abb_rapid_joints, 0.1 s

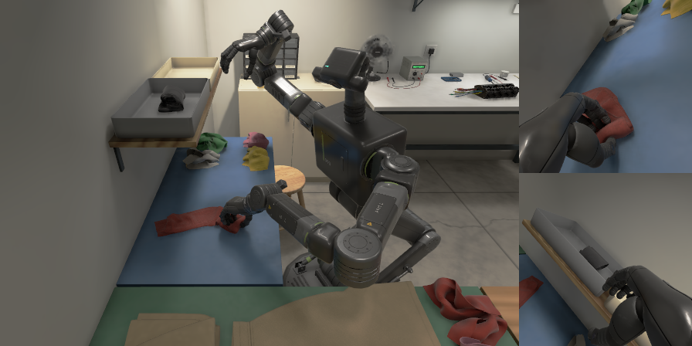R joints 145 69 -59 120 -86 106 -131, 346 -301 1221, 39 1 -92, 92 1 39, 62, tips 15 8 124, 21 85 125, 4 85 125, -12 86 121, -27 88 110. L joints 96 38 -93 116 69 -45 22, 457 -6 817, 5 -11 -99, -45 89 -12, 23, tips 16 -33 122, 21 -71 124, 4 -72 124, -13 -70 122, -28 -72 109. Torso joints 171. Base. Camera 702 760 1538, -32 -77 -55, -92 38 0
T_ROB_R: MoveAbsJ [145.1,69.2,-59.3,119.5,-86.1,106.5,-130.7], vmax, fine, tool0;
T_ROB_R: g_MoveTo 62.3;
T_ROB_R: Set_thumb [15.0,8.0,124.2];
T_ROB_R: Set_index [21.1,85.2,125.4];
T_ROB_R: Set_middle [3.7,85.5,124.9];
T_ROB_R: Set_ring [-12.2,86.1,121.3];
T_ROB_R: Set_little [-27.3,88.1,109.5];
T_ROB_L: MoveAbsJ [96.1,37.6,-92.9,115.9,69.4,-44.6,22.1], vmax, fine, tool0;
T_ROB_L: g_MoveTo 23.1;
T_ROB_L: Set_thumb [16.2,-33.0,121.9];
T_ROB_L: Set_index [21.3,-70.6,124.3];
T_ROB_L: Set_middle [4.1,-71.6,124.2];
T_ROB_L: Set_ring [-12.6,-70.4,122.0];
T_ROB_L: Set_little [-27.6,-72.1,109.1];
Set_torso [170.6];
Set_base [0.0,0.0,0.0];

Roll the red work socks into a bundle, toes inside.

T_ROB_R: g_MoveTo 62.4;
T_ROB_R: Set_index [21.2,85.9,124.6];
T_ROB_R: Set_middle [3.7,85.7,124.7];
T_ROB_R: Set_ring [-12.2,85.9,121.3];
T_ROB_R: Set_little [-27.2,88.5,108.7];
T_ROB_L: MoveAbsJ [95.9,37.3,-93.0,115.5,69.5,-44.6,21.9], vmax, fine, tool0;
T_ROB_L: g_MoveTo 15.6;
T_ROB_L: Set_thumb [16.2,-37.0,120.8];
T_ROB_L: Set_index [21.2,-65.1,123.4];
T_ROB_L: Set_middle [4.1,-68.9,124.0];
T_ROB_L: Set_ring [-12.6,-67.3,122.0];
T_ROB_L: Set_little [-27.6,-69.9,109.1];
Set_base [0.1,0.0,0.0];
